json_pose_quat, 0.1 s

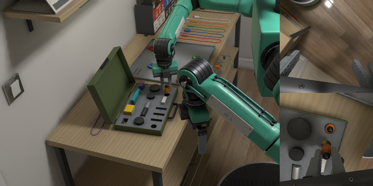R 507 -117 78, -1 0 -100, -97 -24 1, 20. L 342 491 343, -1 0 -100, -30 96 0, 110. Base. Camera 295 1333 1118, 19 -79 -59, -98 -16 -10
{"right": {"position": [0.507, -0.117, 0.078], "rotation": [0.001, 0.789, -0.615, -0.005], "gripper": 0.020}, "left": {"position": [0.342, 0.491, 0.343], "rotation": [0.003, 0.150, -0.989, -0.001], "gripper": 0.110}, "base": [0.000, 0.000, 0.000]}

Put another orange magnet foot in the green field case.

{"right": {"position": [0.507, -0.117, 0.076], "rotation": [0.000, 0.789, -0.615, -0.005], "gripper": 0.000}}
